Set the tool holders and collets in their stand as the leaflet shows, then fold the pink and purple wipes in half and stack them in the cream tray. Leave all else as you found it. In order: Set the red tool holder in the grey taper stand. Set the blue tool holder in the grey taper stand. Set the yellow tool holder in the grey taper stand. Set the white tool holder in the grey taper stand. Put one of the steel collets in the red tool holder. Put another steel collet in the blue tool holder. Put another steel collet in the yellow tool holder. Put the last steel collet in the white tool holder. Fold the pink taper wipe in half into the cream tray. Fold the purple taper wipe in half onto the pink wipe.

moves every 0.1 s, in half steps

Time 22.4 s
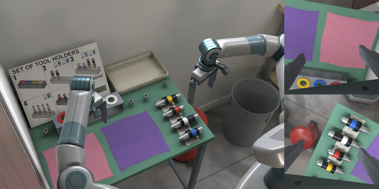C549 R571787497500600500429500430128e653732514 L455779443500600500429500430128e459724358

R500498497 L500498497
B501496499
B504486497
B508473494
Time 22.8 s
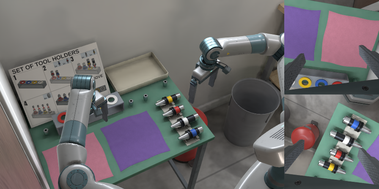C549 R573786500501600500428501430128e655732516 L457779446501600500428501430128e460724361

B512461492
B515452489
L507498505 B516445488
B517442487
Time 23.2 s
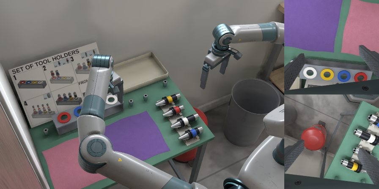C549 R590787523500600500426500433128e671733533 L472779473500600500426500433128e471724385

B517443487
B516447488
B513454490
B510463492
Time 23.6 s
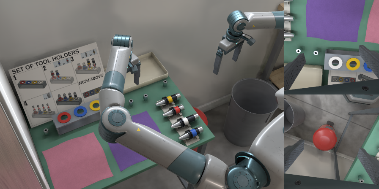C549 R608787544500600499424499436128e689732552 L488779498500600499424500435128e484724410

B507475494
B504489497
hold
hold
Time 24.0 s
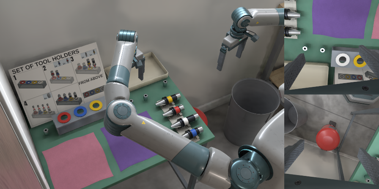C549 R611787547500600500423500436128e694732557 L491779502500600500423500436128e487724417

hold
hold
hold
hold
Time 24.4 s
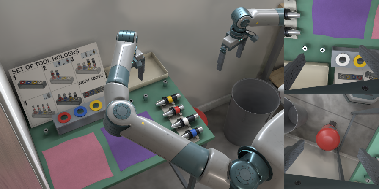C549 R611787548500600500423500436128e694732557 L491779503500600500423500436128e488724418

hold
hold
L514506498501490502495
L533514501501480504488
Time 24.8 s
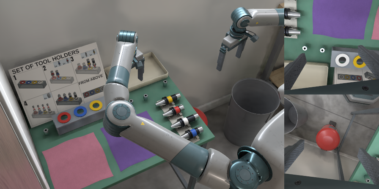C549 R611787547500600500423500436128e694732557 L492780502500600500425500434116e488724418

L552524505501468507500
L563530506501460507492
L571534505502454509500
L573536505502452509493
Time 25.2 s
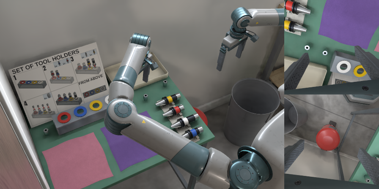C549 R611787547500600500423500436128e694732557 L502785504495600500442497419101e488724420

L573536505502452509500
L573536505502454509492
L573536505502454509500
L575536503502454509493
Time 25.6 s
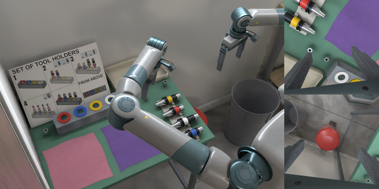C549 R611787547500600500423500436128e694732557 L514791505489599499466495406086e491724425

L573534505504452507500
L575534503504452507492e529498549
L572536503502452509500
L574536502502452509493
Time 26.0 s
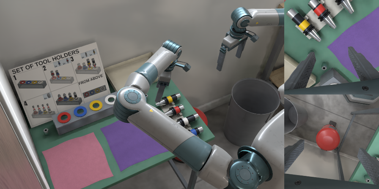C549 R611787547500600500423500436128e694732557 L526797506485599497493496400071e495724432

L574534502502452509500
L574534502502452509492
L574534502502454509500
R500498497 L572538503502454509494
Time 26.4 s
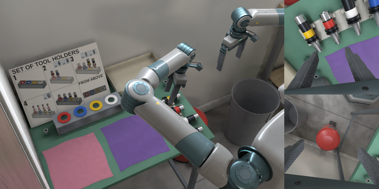C549 R611787547500600500423500436128e694732557 L539803507481598493521497402057e502725442

L572550503502454509500
L566562503504458507500
L549570502502468506500
L528572499
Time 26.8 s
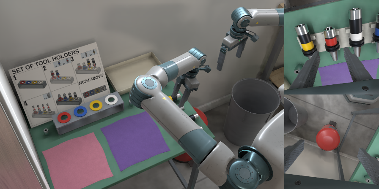C549 R611787548500600500423500436128e694732557 L549814508478597490542500409057e509729451

L513550497501490502500
L505528496
hold
hold
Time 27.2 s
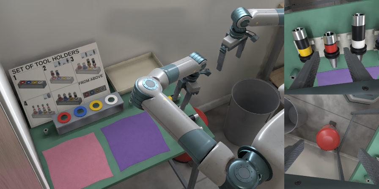C549 R611787547500600500423500436128e694732557 L550819508478597489545500411057e510733453

hold
L500498497
hold
L499496496
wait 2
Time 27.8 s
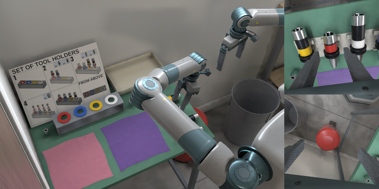C549 R611787548500600500423500436128e694732557 L550819508478597489545500411057e510733453

hold
L500520497
L502544499500502500500
L503562500
L501564502
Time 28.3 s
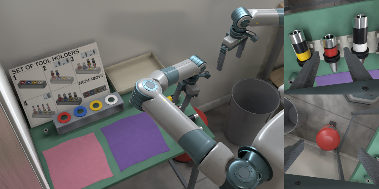C549 R611787547500600500423500436128e694732557 L550824508478597489544500410057e510737453

L500544500
L502524499502500499500
hold
hold
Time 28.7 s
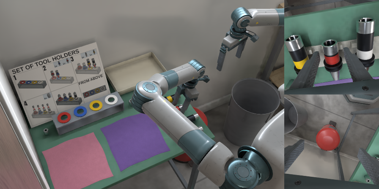C549 R611787548500600500423500436128e694732557 L550830508479597489544500410057e510740454

hold
L500498497500500500460
L500498497500500500460
L500498497500500500460
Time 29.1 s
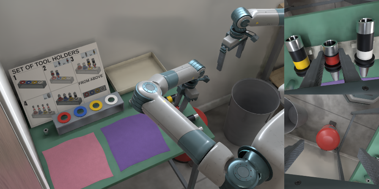C549 R611787548500600500423500436128e694732557 L550830508479597489544500410034e510740454

L500498497500500500490
L500498497500500500490
L500498497500500500490
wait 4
L496466495e499476496
L489438494504498499500e487460482
L462420490514490495500e459450451
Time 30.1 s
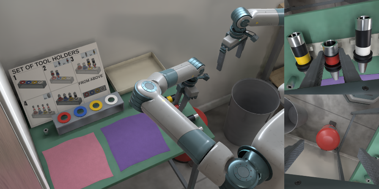C549 R611787548500600500423500436128e694732557 L549825508480597491545501410034e509738453

L433424481525482492500
L409444476532474488500
L397460473536472487500
L393472475538470485500
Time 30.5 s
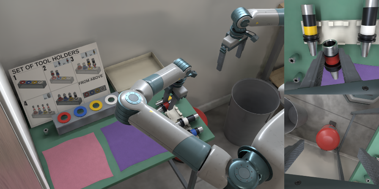C549 R611787547500600500423500436128e694732557 L535817505487599507557513419034e496733436

L393476475539470487500
L393476475539470487500
L391476473539472487500
L391476473539472487500e450526355
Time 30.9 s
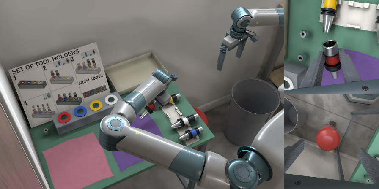C549 R611787547500600500423500436128e695732557 L517813501492596527571524434034e483736412

L388474473539470487500e461526359
L388474473539470487500e469530359
L388474473539470487500e478536363
L390474472541470486500e487536370
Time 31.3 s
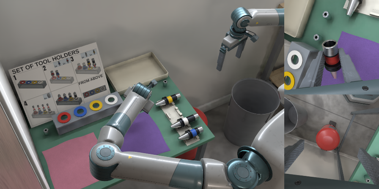C549 R611787547500600500423500436128e694732557 L498810497494588547583531453034e477741388

L388472473541470486500
L388470473539470487500
L387470471539470487500
L387470471539470487500
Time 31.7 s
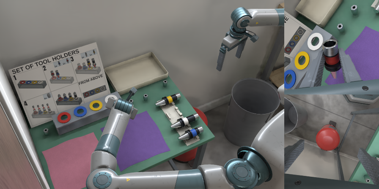C549 R611787547500600500423500436128e694733557 L479806493491576564592531476034e476747367

L386470470539470487500
L387470471539470487500
L386470470539470487500e514522431
L386470470541470486500e514518443
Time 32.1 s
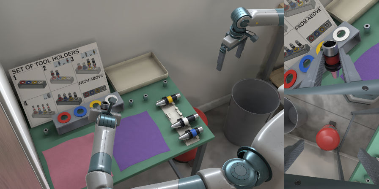C549 R611787547500600500423500436128e694733557 L460802489485561578597526498034e478752353

L386468470542470487500e513516451
L386468467539470487500
L386468467539470487500
L386468467539470487500
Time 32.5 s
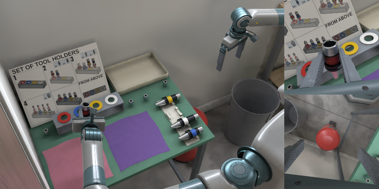C549 R611787547500600500423500436128e694732557 L441798484476544587597516520034e481755345

L384470471539470487500
L383476488539472487500
L384484511535474488500
L407496539525482492500
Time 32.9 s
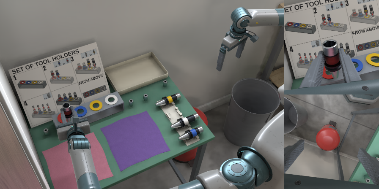C549 R611787547500600500423500436128e694732557 L421795483465527589593502536034e481760345

L434504555514488495500
L466502546
L487500527
hold
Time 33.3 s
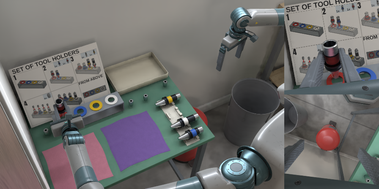C549 R610787547500600500423500436128e694732557 L414796489462525589592500540034e479764354

hold
hold
hold
hold
